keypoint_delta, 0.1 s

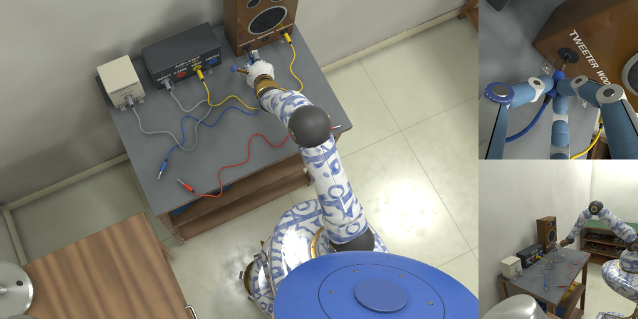R 53 1510 782, -17 58 79, 79 -40 46, 6, tips 0 -15 146, 7 3 143, -8 8 146. Base. Camera 1570, 0 96 29, 100 0 0

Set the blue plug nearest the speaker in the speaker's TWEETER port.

R500501502504498504494503498t500504498i500500500m504494497 B500500500
